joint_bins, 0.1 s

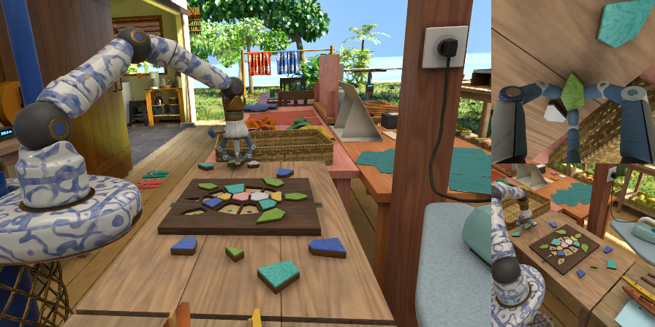R joints -69 53 -36 77 32 59 -69, 435 418 17, 1 -1 -100, -14 99 -1, 36, tips 0 -27 132, 22 13 133, -22 13 132. Torso joints 506. Base. Camera 578 -705 348, -10 95 -28, 100 9 -4

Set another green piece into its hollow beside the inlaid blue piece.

125 124 123 131 129 131 125 38 128 128 128 128 128 128 128 128 128 129 128 128 128
